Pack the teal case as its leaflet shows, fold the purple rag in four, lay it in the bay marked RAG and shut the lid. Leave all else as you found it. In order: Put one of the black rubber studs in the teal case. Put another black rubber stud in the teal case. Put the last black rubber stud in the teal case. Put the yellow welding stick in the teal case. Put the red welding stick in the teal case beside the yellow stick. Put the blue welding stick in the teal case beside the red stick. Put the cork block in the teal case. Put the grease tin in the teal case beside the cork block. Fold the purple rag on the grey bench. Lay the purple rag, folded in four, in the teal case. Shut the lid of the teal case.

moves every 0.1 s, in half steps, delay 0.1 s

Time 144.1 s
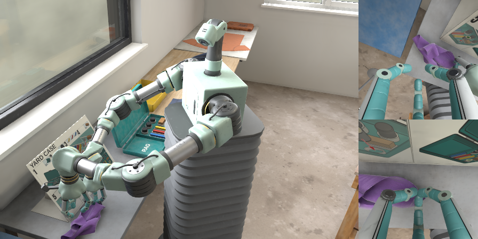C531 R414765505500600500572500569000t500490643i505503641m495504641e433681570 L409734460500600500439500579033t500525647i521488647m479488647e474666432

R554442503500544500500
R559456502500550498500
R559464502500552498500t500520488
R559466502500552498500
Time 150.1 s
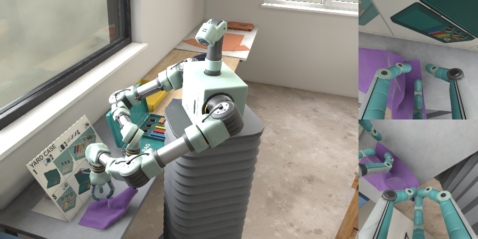C531 R453751515497599486600504508000t500491643i505503642m494504642e433688589 L418771515500600500462500593035t500526647i522487647m478487647e466692468

L503510496
Li501499500
hold
hold
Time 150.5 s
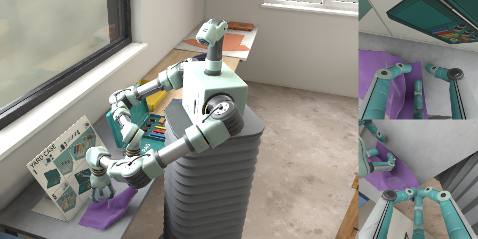C531 R453751515497599486600504508000t500491643i505503642m494504642e433688589 L418773515500600500462500593035t500526647i522488646m478487646e467693468

Lt500495500i497501501m503502501
hold
Lt500495500i497502501m503502501
Lt500495500i496502500m504502500
R502498500 Lt500495500i496502500m504502500
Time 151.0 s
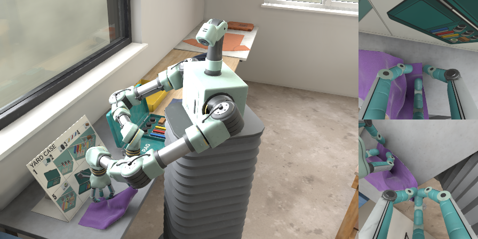C531 R453751515497599486600504508000t500491643i505503642m494504642e433688589 L418772515500600500462500592025t500520647i518490646m481489646e467692468

Lt500495500i496502500m504502500
Lt500495500i496502500m503502500
Rm524486480 Lt500495500m503502501
Lt500495500i497502501m503502501
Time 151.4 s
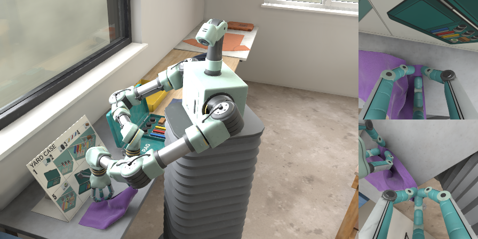C531 R453751515497599486600504508000t500491643i505503642m494504642e433688589 L418773515500600500462500592014t500513647i514492646m486492646e467693468

Lt500495500i497502501m503502501
Lt500495500i496502500m504502500
Lt500495500i496502500m504503500
Lt500495500i496502500m504503500
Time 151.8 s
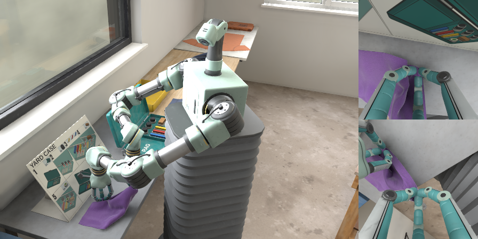C531 R453751515497599486600504508000t500491644i505503642m494504642e433688589 L418772515500600500462500592006t500508647i511494647m488493647e467692468

Lt500494499i495503500m499500500
Lt500493499i499501500
Lt500491495i491506495m510505495
L504506499t500481488i478514485m523513486
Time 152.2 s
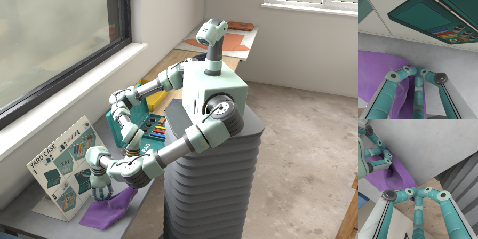C531 R453751515497599486600504508000t500491644i505503642m494504642e433688589 L418772515499600500462499593006t500506649i510493648m488493647e467692468

Lt500472480i468520472m533519474
R502494502502498500500 L503496496500496500500t500470477i466521468m533519471
R501488504504492501500 L497478491500490500500t500470478i466521469
R500480510508484501500 L489450482500482500500m531518473e492482486
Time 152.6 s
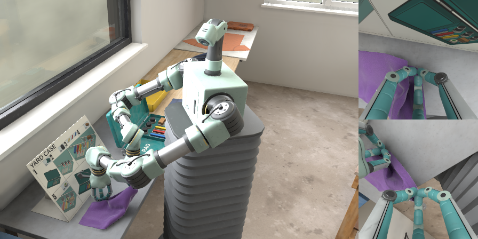C531 R453751515497599486600504508000t500491644i505503642m494504642e433688589 L418772515499600500461500592001t500505647i509493647m492495645e467692468

R498474514510478502500 L478420474500472500500
R497468518512472500500 L473400469500466500500
R497466520512470500500 L471392467500462500500
R492460521513466498500 L470390464500460500500
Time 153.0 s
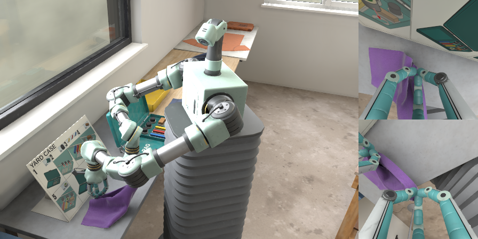C531 R453747517498600492598504521000t500491644i505503642m494504642e431683588 L414760511499600500448500585001t500505647i509493647m493496645e465688464

R484454522513464498500 L470388462500456500500
R470442523512456500500 L469384458500450500500
R453426526508448499500 L468382452500444500500
R436412530506440501500 L468380448500438500500e488438478
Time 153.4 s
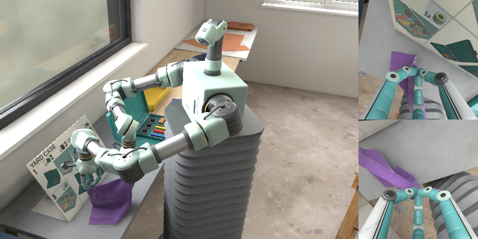C531 R449739521500600498591501542000t500491644i505503642m495504642e427674587 L409742504499600500428499569000t500505647i509493647m493496645e462677459

R422400531502436498500 L469384446500434500500e489442482
R409398531502432500500 L471390444500430500500
R402400530500430500500 L475400445500428500500
R398410527500426500500 L479410448500426500500
